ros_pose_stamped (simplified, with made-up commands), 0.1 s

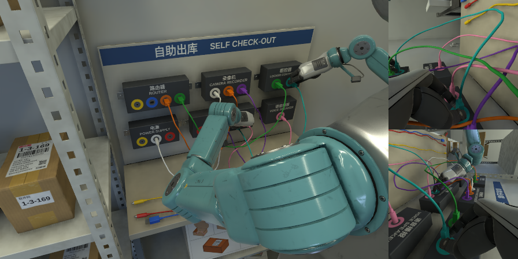R 586 -247 282, 74 -4 -67, 5 100 0, 1, tips 21 37 123, 16 61 126, 7 45 62. L 608 -30 136, 74 -12 -66, 15 99 -2, 1, tips 19 -37 124, 16 -60 125, 7 -45 63. Base. Camera -62 400 625, 78 -30 -54, -38 -93 -2
right_pose: {position: {x: 0.5856, y: -0.2470, z: 0.2818}, orientation: {x: 0.024, y: 0.914, z: -0.012, w: 0.406}}
right_gripper: {position: 0.0013}
right_thumb: {thumb_x: 0.0206, thumb_y: 0.0366, thumb_z: 0.1235}
right_index: {index_x: 0.0165, index_y: 0.0609, index_z: 0.1261}
right_middle: {middle_x: 0.0068, middle_y: 0.0447, middle_z: 0.0623}
left_pose: {position: {x: 0.6079, y: -0.0302, z: 0.1357}, orientation: {x: 0.064, y: 0.909, z: -0.038, w: 0.410}}
left_gripper: {position: 0.0006}
left_thumb: {thumb_x: 0.0190, thumb_y: -0.0369, thumb_z: 0.1237}
left_index: {index_x: 0.0160, index_y: -0.0604, index_z: 0.1253}
left_middle: {middle_x: 0.0070, middle_y: -0.0447, middle_z: 0.0632}
base: {forward: 0.0000, left: 0.0000, turn_left: 0.000}

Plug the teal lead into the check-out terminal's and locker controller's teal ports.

right_pose: {position: {x: 0.5868, y: -0.2471, z: 0.2805}, orientation: {x: 0.026, y: 0.913, z: -0.013, w: 0.406}}
right_gripper: {position: 0.0021}
right_thumb: {thumb_x: 0.0206, thumb_y: 0.0355, thumb_z: 0.1230}
right_index: {index_x: 0.0152, index_y: 0.0619, index_z: 0.1256}
right_middle: {middle_x: 0.0068, middle_y: 0.0447, middle_z: 0.0622}
left_pose: {position: {x: 0.6200, y: -0.0261, z: 0.1328}, orientation: {x: 0.059, y: 0.908, z: -0.033, w: 0.414}}
left_gripper: {position: 0.0000}
left_thumb: {thumb_x: 0.0201, thumb_y: -0.0731, thumb_z: 0.1040}
left_index: {index_x: 0.0236, index_y: -0.0222, index_z: 0.1033}
left_middle: {middle_x: 0.0069, middle_y: -0.0450, middle_z: 0.0631}
base: {forward: 0.0001, left: 0.0000, turn_left: 0.000}
